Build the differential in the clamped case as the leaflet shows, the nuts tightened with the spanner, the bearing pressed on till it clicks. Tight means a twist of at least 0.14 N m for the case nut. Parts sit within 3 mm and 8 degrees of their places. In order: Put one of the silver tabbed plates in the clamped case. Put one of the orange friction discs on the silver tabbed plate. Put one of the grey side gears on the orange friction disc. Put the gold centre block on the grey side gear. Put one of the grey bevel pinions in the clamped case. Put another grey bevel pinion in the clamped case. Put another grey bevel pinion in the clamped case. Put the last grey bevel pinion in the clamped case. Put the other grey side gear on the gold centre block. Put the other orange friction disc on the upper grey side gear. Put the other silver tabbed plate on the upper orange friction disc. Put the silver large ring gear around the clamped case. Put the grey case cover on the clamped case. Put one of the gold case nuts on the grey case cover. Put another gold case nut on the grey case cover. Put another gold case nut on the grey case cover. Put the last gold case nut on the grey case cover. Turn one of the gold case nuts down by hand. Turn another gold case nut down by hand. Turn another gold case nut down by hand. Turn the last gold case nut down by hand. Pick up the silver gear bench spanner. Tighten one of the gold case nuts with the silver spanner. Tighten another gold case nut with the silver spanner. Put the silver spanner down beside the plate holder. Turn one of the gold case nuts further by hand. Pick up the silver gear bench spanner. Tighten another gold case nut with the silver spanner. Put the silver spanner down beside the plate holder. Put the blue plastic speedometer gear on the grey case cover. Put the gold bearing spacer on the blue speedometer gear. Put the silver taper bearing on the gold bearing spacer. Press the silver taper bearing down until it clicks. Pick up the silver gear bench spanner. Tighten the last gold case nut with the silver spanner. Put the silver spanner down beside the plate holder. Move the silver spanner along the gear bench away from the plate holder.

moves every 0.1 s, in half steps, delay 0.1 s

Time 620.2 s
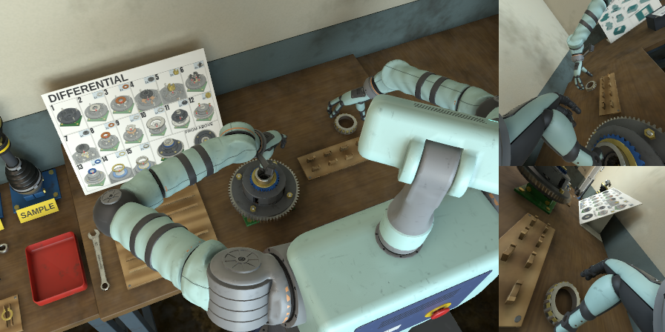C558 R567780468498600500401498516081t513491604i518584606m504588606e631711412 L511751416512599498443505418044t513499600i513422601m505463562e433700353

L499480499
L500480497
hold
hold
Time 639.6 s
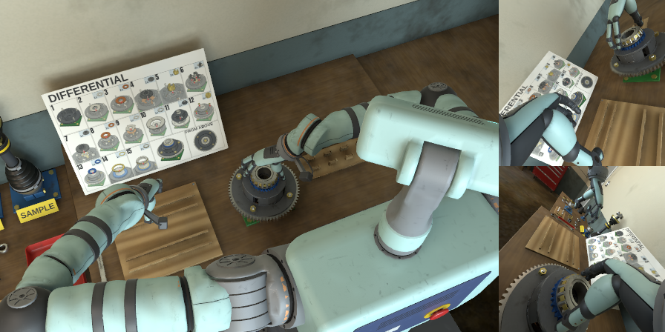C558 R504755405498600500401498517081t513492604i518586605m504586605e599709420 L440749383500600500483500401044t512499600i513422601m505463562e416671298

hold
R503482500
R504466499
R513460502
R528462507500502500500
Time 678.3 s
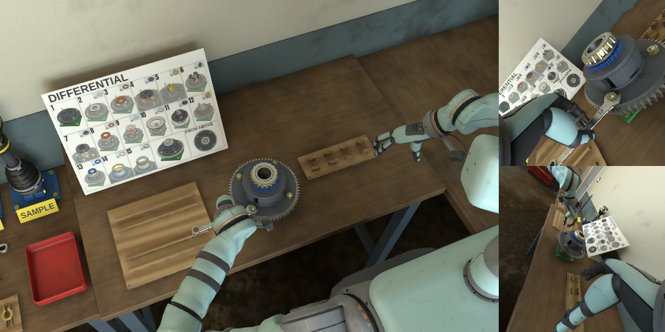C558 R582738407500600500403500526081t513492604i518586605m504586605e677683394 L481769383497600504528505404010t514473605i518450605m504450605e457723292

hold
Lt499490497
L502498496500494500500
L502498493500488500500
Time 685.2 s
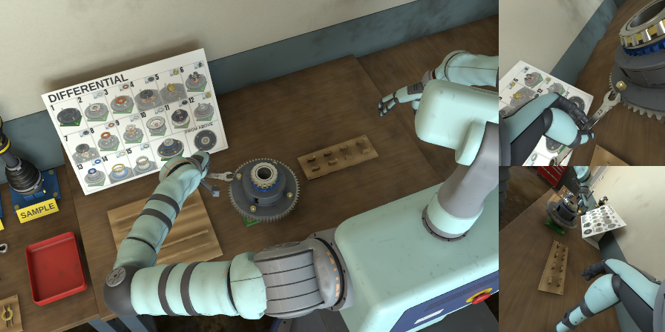C558 R595754448499600500401499517081t513492604i518586605m504586605e675685408 L465768415501600508480508402009t512472604i517449605m504450605e440710320

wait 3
R499496499
hold
R499498499
hold
hold
L504498499
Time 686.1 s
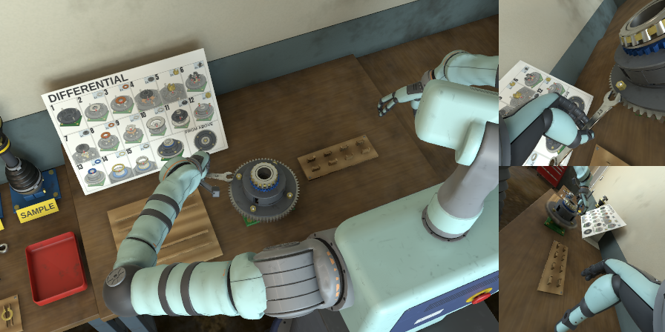C558 R595754448499600500401499517081t513492604i518586605m504586605e675685408 L465769415501600508480508402009t512472604i517449605m504450605e440710320

L509498498
L511498498
L511500501
L511498501
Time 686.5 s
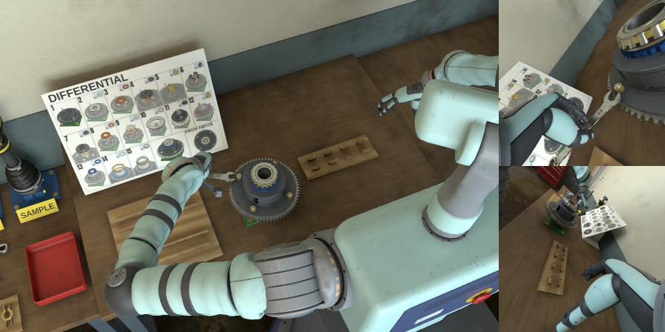C558 R595754448499600500401499517081t513492604i518586605m504586605e675685408 L467769415501600508480508402009t512472604i517449605m504450605e440711320

L510498499
L509498498
L509496498
L507496499
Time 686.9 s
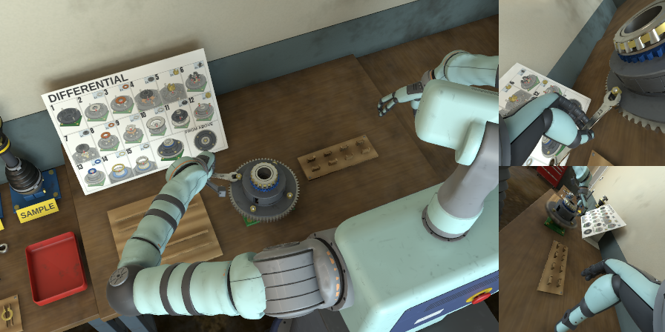C558 R595754448499600500401499517081t513492604i518586605m504586605e675685408 L469769415501600508480508402009t512472604i517449605m504450605e441712320

L507496499
hold
hold
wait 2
L503496497
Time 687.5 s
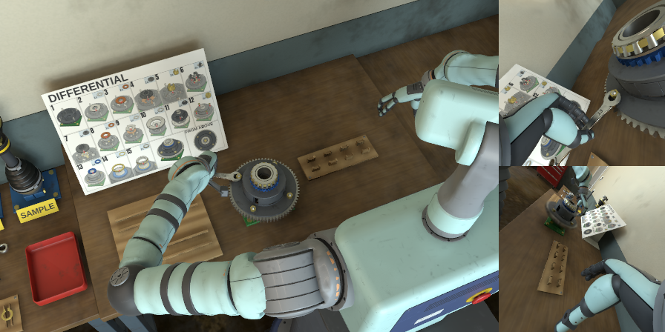C558 R595754448499600500401499517081t513492604i518586605m504586605e675685408 L470769415501600508480508402009t512472604i517449605m504450605e441712321

L504496499
L507496499
L508496500500502500500
L505498506499512501500
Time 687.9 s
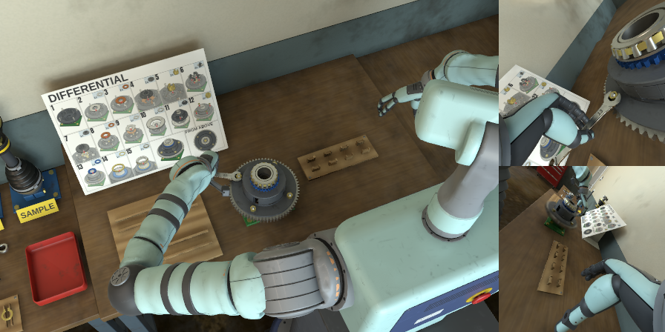C558 R595754448499600500401499517081t513492604i518586605m504586605e675685408 L471769415501600508479508403009t512472604i517449605m504450605e441713321

L505498512499524501500
L503496516500530500500
L505496517501530499500
L506494516501530499500
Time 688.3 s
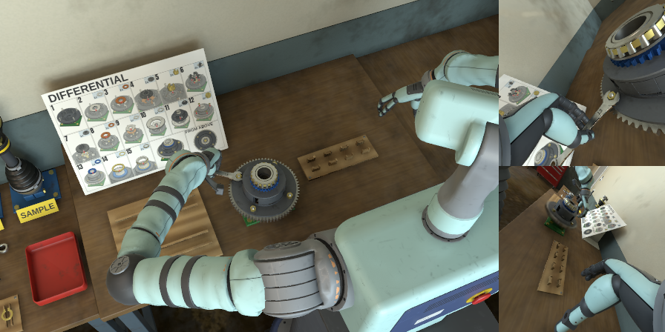C558 R594754448499600500401499517081t513492604i518586605m504586605e675685408 L472769418502600507460507409009t513472604i517450605m504450605e441709326

L508494517500530500500
L509496516500530500500
L511496515500528500500
L508494509501516499500
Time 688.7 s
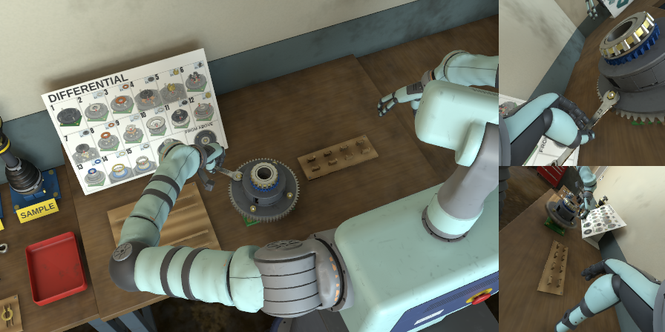C558 R594754448499600500401499517081t513492604i518586605m504586605e675685408 L473769421503600506441507420009t513473605i517450605m504451604e442709332

L504494504501506499500
Li501502500
hold
hold
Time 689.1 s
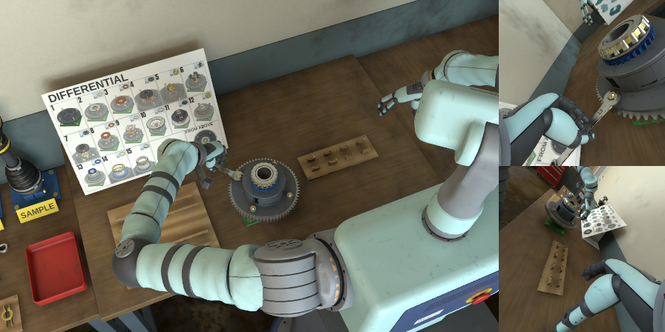C558 R594754448499600500401499517081t513492604i518586605m504586605e675685408 L474769422504600507439508421010t513473605i518450605m504451604e442710333

hold
L504496504500508500500
L507496507500516500500
L508496509500518500500t499490497m500501500
L511494509500516500500
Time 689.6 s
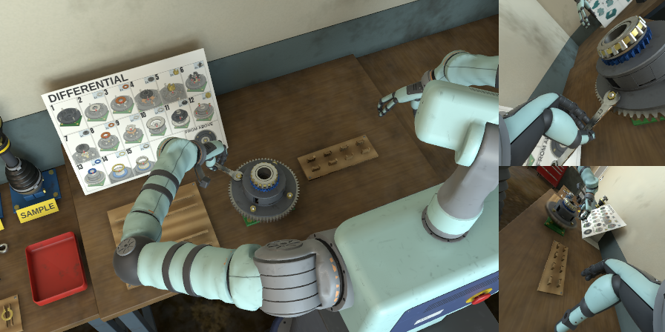C558 R594754448500600500401499517081t513492604i518586605m504586605e675685408 L474769423505600506433507426010t513473605i518450605m504451604e443710335

L508494506500510500500
hold
hold
hold
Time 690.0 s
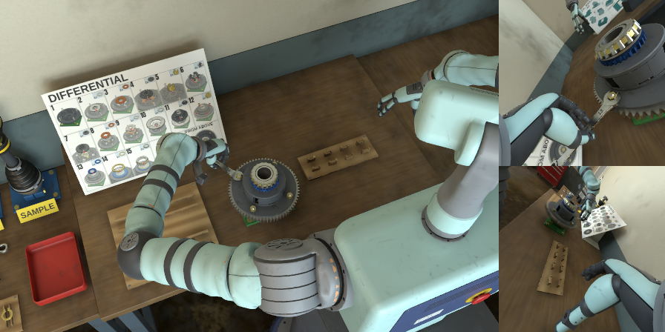C558 R594754448499600500401499517081t513492604i518586605m504586605e675685408 L475769424505600505429507430010t513473605i518450605m504451605e444711337

L500496497501494499500
L497496494501488499500
L496496493501484501500
L498496491501486501500i499503499m500503499
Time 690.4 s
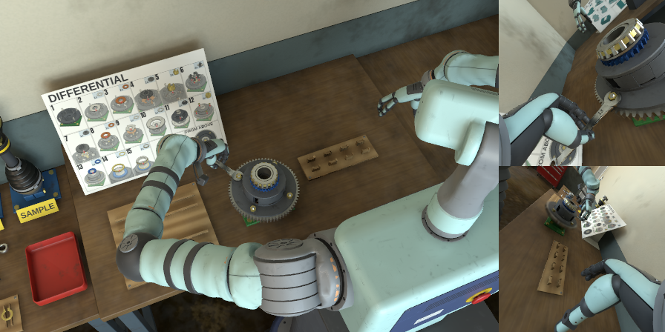C558 R595754448499600500401499517081t513492604i518586605m504586605e675685408 L474769423505600506433508426010t512472604i518449606m504450605e443710335

L497496494500492500500
Lm500504498
L500498497
hold
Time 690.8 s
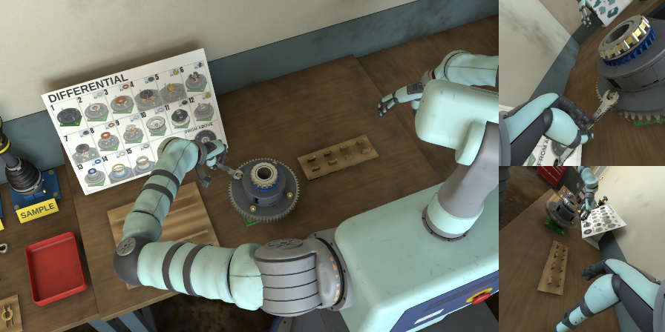C558 R595754448499600500401499517081t513492604i518586605m504586605e675685408 L474769423504600506437508423009t512472604i517449606m503449605e442710334

hold
hold
L496494501
L490494504
L487494504
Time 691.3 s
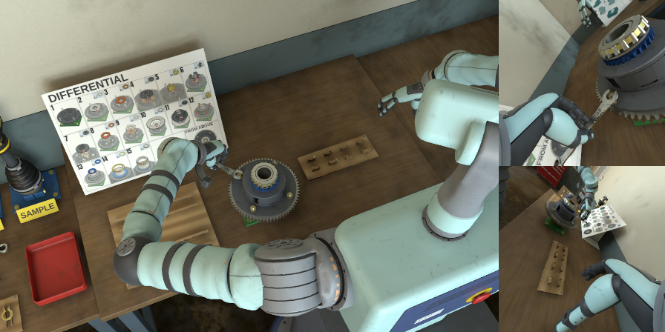C558 R595754448499600500401499517081t513492604i518586605m504586605e675685408 L473769423504600507437508423009t512472604i517449606m503450605e442710334

L483494505
L477494504
L471494504501502501500
L469496493504508502500
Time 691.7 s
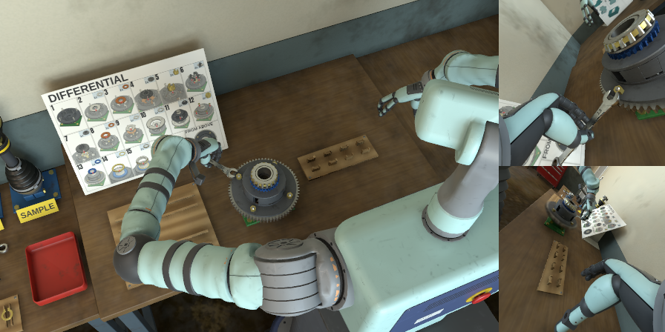C558 R595754448499600500401499517081t513492604i518586605m504586605e675685408 L469768424504600506437508423009t512472604i517449606m503450605e443710335

L469500480506516500500t501492497
L468504470507520499500
L468504467508522500500
L466504466508524500500
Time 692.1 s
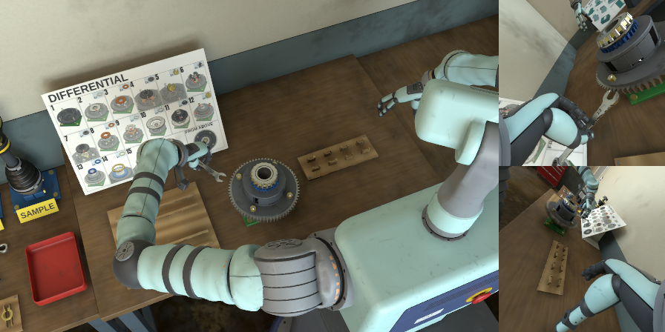C558 R595754448499600500401499517081t513492604i518586605m504586605e675685408 L462769420505599511428511432009t512471604i517449606m503450605e442711330

L468504464508524500500
L471508462507524502500
L471512459507524502500
L476516452506522500500e497502481
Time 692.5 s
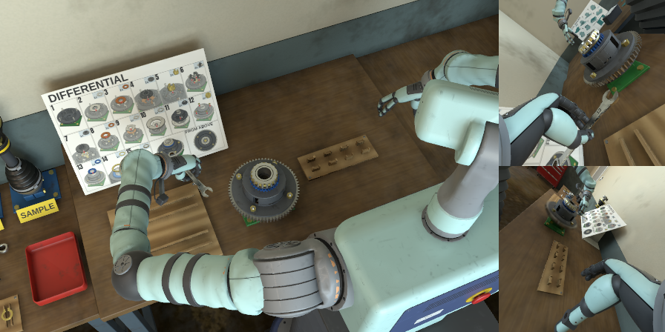C558 R595754448499600500401499517081t513492604i518586605m504586605e675685408 L455771413507599516416514447009t513471604i517449606m503450605e442713326

L482522447503518500500
R500496497 L487526447500516500500
L493526447500514500500
L494526449499512501500
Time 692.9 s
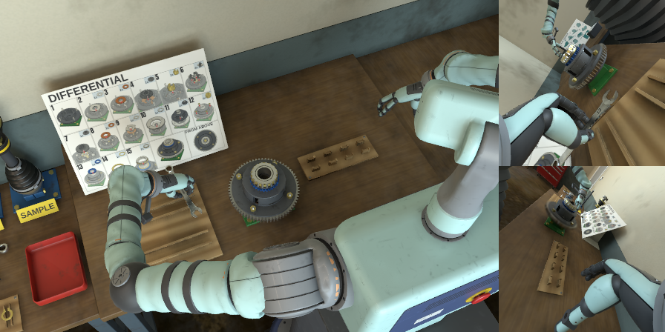C558 R594754448499600500401499517081t513492604i518586605m504586605e675685408 L451777402509598517410515459009t513471604i517449606m503450605e442714320

L496522453499512501500
L496514466500510500500
L497508479500506500500
L499504490
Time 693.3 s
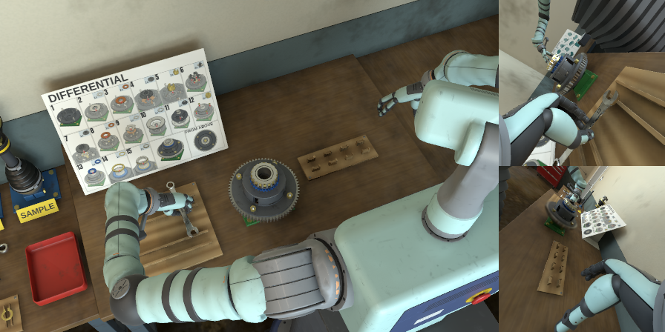C558 R594754448499600500401499517081t513492604i518586605m504586605e675685408 L450782393510598516407515467009t513471604i517449606m503450605e442715317

hold
hold
hold
hold
L500500497499500499500
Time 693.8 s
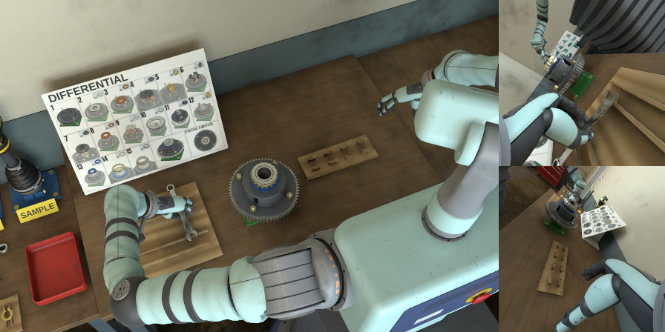C558 R594754448499600500401499517081t513492604i518586605m504586605e675685408 L450782393510598516407515467009t513471604i517449606m503450605e442715316

L500506497499502496500
L501508499499502496500t501493498i500505498m500505498
L501510499
L501508499499502496500
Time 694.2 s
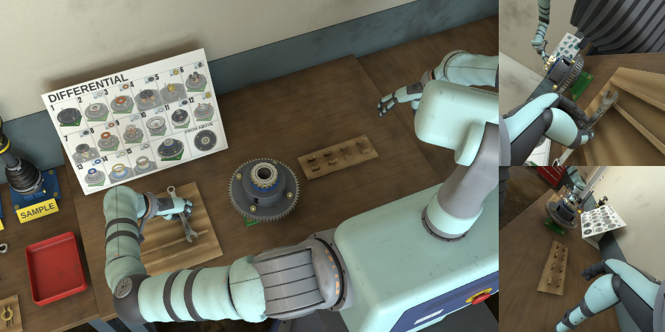C558 R594754448499600500401499517081t513492604i518586605m504586605e675685408 L450785392513598514407517468009t513472604i517449605m503450605e443717318

L501506499
L501502499
hold
hold
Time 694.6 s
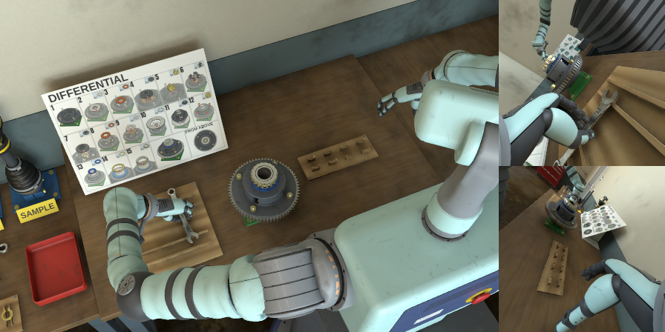C558 R594754448499600500401499517081t513492604i518586605m504586605e675685408 L450786392515598514407519468009t513472604i517449605m503450605e444718320

L501498499t500496499i500502499m500502499
Lt500499500i500500501m500501500
Lt500501500i500499500m500499500
Lt500502500i500499500m500498500
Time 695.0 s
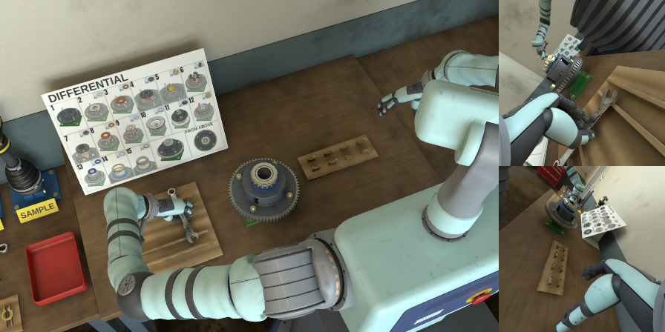C558 R594754448499600500401499517081t513492604i518586605m504586605e675685408 L450786392515598514407518468011t513473604i518448606m503450605e444718320

Lt500502500i500498500m500498500
Lt500503500i500497500m500497500
Lm500496500
hold
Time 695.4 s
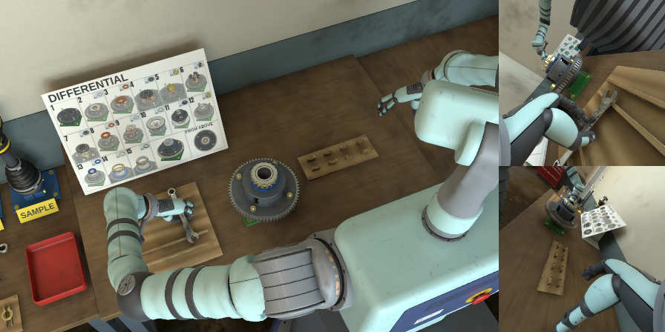C558 R594754448499600500401499517081t513492604i518586605m504586605e675685408 L450786392515598514407518468017t513476604i518445606m503446605e444718320

Li500499500
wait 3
L501496499499500501500
hold
L500498500496498501500
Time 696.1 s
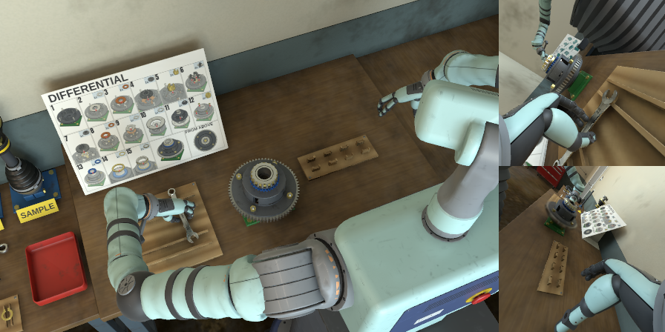C558 R594754448499600500401499517081t513492604i518586605m504586605e675685408 L450786392514598513407518468019t513476604i518445606m503444605e444718320

L500498500496498501500t500501500
L501498499496498501500
L501496499496498501500
L501496499496498504500
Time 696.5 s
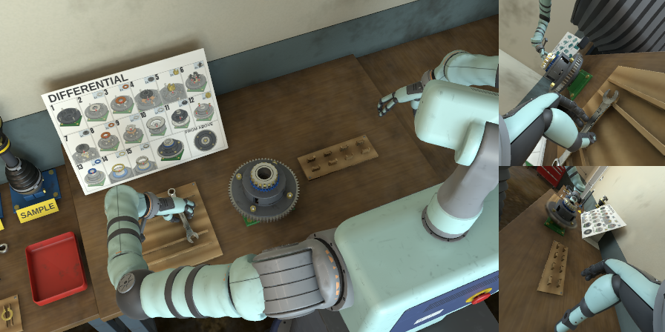C558 R594754448499600500401499517081t513492604i518586605m504586605e675685408 L450786392513599510407516466019t513477604i518445606m503444605e444717321

L501498499496498504500i500499500
L501498499496498501500
L500496500496500501500
L500496500497500503500
